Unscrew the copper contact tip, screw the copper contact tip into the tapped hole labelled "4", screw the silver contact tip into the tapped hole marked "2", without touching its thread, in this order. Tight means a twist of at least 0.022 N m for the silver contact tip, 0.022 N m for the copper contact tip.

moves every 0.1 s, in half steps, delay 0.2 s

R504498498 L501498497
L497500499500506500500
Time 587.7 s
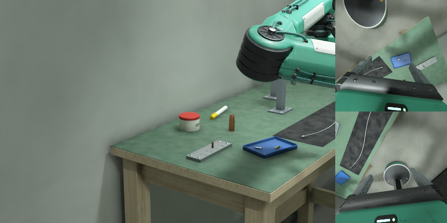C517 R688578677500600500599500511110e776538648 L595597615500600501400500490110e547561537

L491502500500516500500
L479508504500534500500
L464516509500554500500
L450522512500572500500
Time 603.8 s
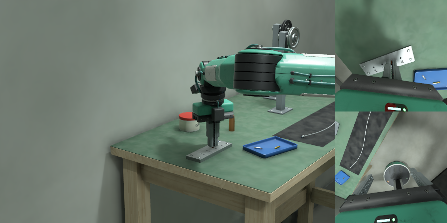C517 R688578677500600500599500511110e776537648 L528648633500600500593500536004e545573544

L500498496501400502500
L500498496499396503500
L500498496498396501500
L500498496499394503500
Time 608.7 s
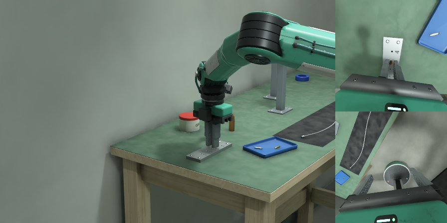C517 R688578677500600500599500511110e776538648 L528648633500600500564500423014e548555550

L502496499500604500500
L504496498499602498500
L503498496499604498500
L502498495500604500500
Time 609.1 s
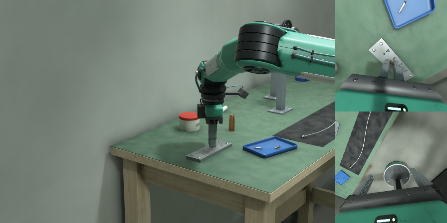C517 R688578677500600500599500511110e776537648 L528648633500600500491500400014e547560548

L503498496500602500500e498510501
L503496496500602500500
L503496496500602500500
L503496496500602500500
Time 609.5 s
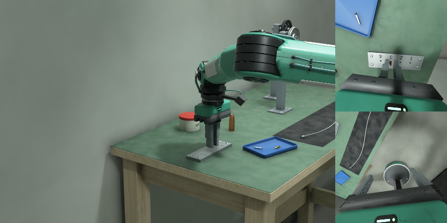C517 R688578677500600500599500511110e776537648 L528648633500600500423499436014e546565546

L502498495500604500500
L503498496501604497500
L503496496500602500500
L502496495500602500500
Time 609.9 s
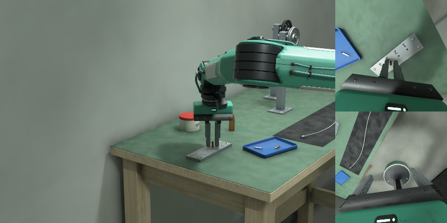C517 R688578677500600500599500511110e776537648 L528648633500600500401500510014e546568545

L503496496500604500500
L503496496500602500500
L503496496500602500500
L503496496500604500500
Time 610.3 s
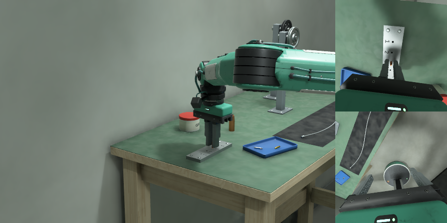C517 R688578677500600500599500511110e776537648 L528648633500600500437500577014e545570544

L502496495500604500500
L502496495502604499500
L503496496501602497500
L503498496499602498500
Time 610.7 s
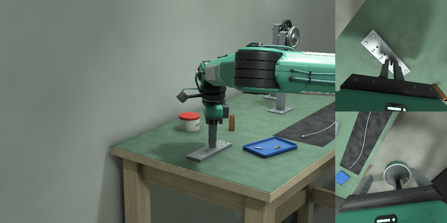C517 R688578677500600500599500511110e776537648 L528648633499600500510500599014e545571544

L503496496500602500500
L503496496500600500500
L503498496500580500500
L503498496502552499500
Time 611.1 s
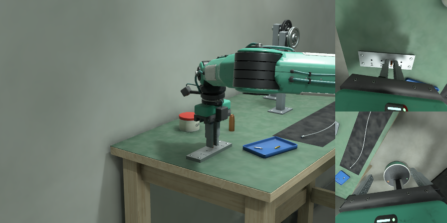C517 R688578677500600500599500511110e776537648 L528648633500600499577500564014e545572544

L503496496502526499500
hold
hold
L503496496500500500495
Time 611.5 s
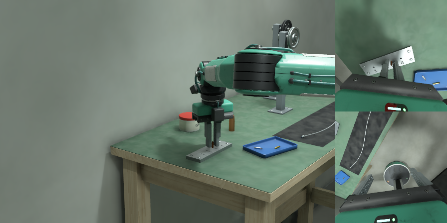C517 R688578677500600500599500511110e776537648 L528648633500600500594500534014e545573544

hold
hold
L502496495501500502497
hold
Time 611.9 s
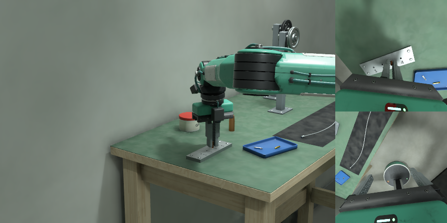C517 R688578677500600500599500511110e776537648 L528648633500600500594500533008e545572544

hold
hold
L500496496500500500497
hold
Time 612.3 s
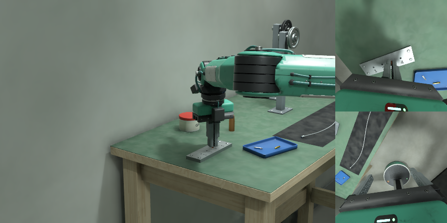C517 R688578677500600500599500511110e776537648 L528648633500600500594500533004e545573543

hold
L500496496498464501504
L500496496498426501500
L500496496499406503500
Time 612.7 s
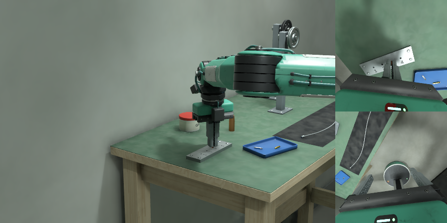C517 R688578677500600500599500511110e776537648 L528648633500600500593500536004e545573543

L500496496499400503500
L500496496499396503500
L500496496499396503500
L500496496499396503500
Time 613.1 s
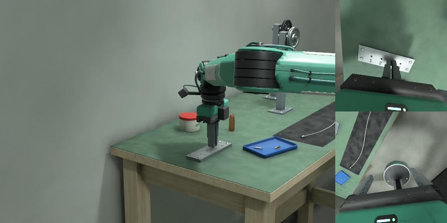C517 R688578677500600500599500511110e776537648 L528648634500600500547500588004e545571544

L500498496501396502500
L500498496501394502500
L499498494499394503500
L499498494498396501500
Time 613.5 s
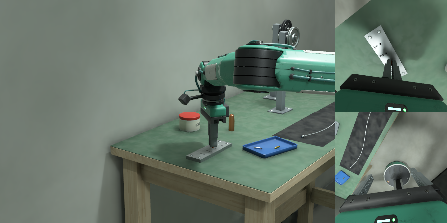C517 R688578677500600500599500511110e776537648 L528648634500600500470500596004e545571544

L501498493498398501500
L501498493499396503500
L501498493499396503500
L501498493498396501500
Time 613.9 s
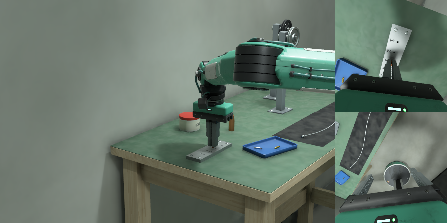C517 R688578677500600500599500511110e776537648 L528648634500600500412500547004e545569545

L501498493498396501500
L501498493498394501500
L501498493498394501500
L501498493498396501500e504478512
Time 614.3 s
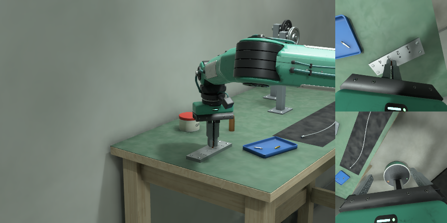C517 R688578677500600500599500511110e776537648 L528648634500600500404500471004e546567545

L501498493498396501500
L502498495499396503500
L502498495499396503500e505476513
L501498493500396500500
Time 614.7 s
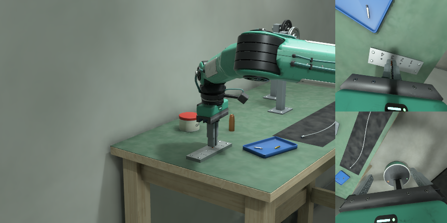C517 R688578677500600500599500511110e776537648 L528648634500600500453500411004e546564546

L502498495500396500500
L502498495498396501500e506474517
L502498495498396501500
L502498495498396501500
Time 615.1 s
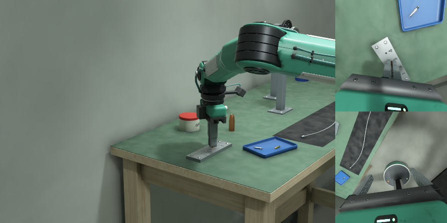C517 R688578677500600500599500511110e776537648 L528648634500600500530500405004e547560548

L502498495499398503500e507474519
L502498495499396503500
L502498495498402501500e509474522
L502498495500426500500
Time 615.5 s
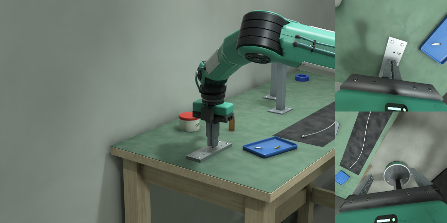C517 R688578677500600500599500511110e776537648 L528648634500600500589500454004e548554551

L502498495500454500500
L500498496498478501500
L500498496498492501500
hold
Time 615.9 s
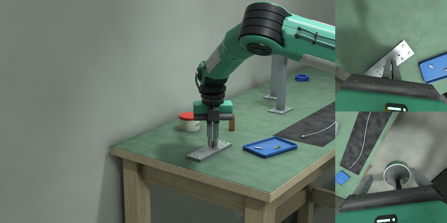C517 R688578677500600500599500511110e776537648 L528648634500600500600500501004e550550553

hold
L502498495500502500510
hold
hold
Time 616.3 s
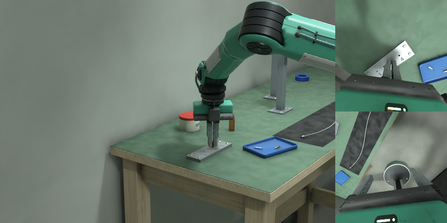C517 R688578677500600500599500511110e776537648 L528648634500600500600500502006e550550553

hold
L502496499499506503500
L501496497501536502500
L503496496500570500500
